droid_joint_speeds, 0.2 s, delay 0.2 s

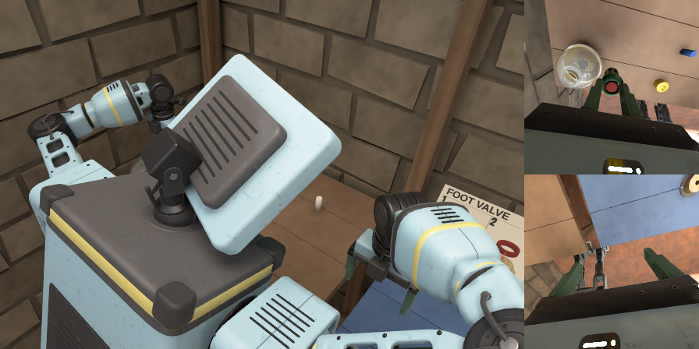R joints 10 129 26 133 127 -73 50, 321 -289 307, 0 0 -100, 0 -100 0, 110. L joints 109 81 -77 104 93 -102 23, 414 481 240, -1 -1 -100, -2 -100 1, 31. Torso joints 459. Base. Camera -197 -418 969, 60 50 -62, 65 -76 2

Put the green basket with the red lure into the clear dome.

[0.00, 0.00, 0.00, -0.01, 0.00, 0.00, -0.01, 0.00, -0.03, 0.24, 0.09, -0.28, -0.07, -0.07, -0.52, 1.00, 0.000, 0.000, 0.000, 0.00]
